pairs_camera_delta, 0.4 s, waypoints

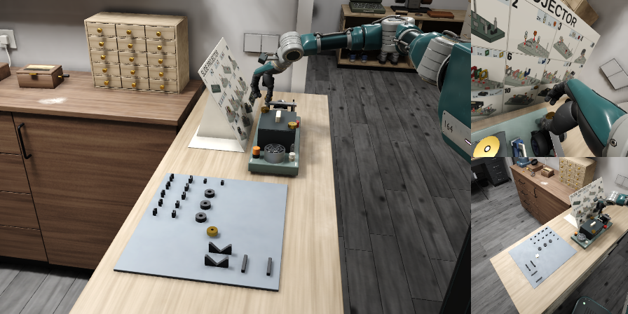R 93 -211 1540, -3 88 48, -61 -40 68, 35, tips 14 21 124, 23 70 125, 6 70 125, -10 40 66, -21 39 59. Base. Camera 695, 2 -87 -49

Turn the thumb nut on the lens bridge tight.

position x=+31 y=+7 z=-9 rotation rx=+0.0 ry=+0.1 rz=+0.1 grip=-3 thumb thumb_x=+2 thumb_y=+3 thumb_z=+0 index index_x=+0 index_y=+0 index_z=+0 middle middle_x=+0 middle_y=+0 middle_z=+0 ring ring_x=+0 ring_y=+0 ring_z=+0 little little_x=+0 little_y=+0 little_z=-1 | base forward=+0 left=+0 turn_left=+0.2
